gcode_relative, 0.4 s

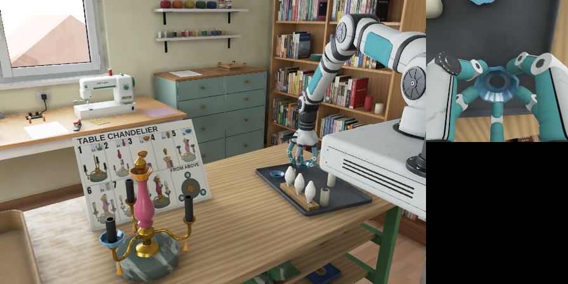R 661 -230 47, 1 0 -100, 39 -92 0, 51, tips 0 -33 146, 32 -11 146, 19 27 146, -20 27 146, -32 -11 146. Base. Camera -332 748 628, 82 -46 -34, -49 -87 -1

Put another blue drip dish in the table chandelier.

G91 G1 X-7.9 Y55.9 Z57.6 A-0.2 B0.0 C2.1 S35.5
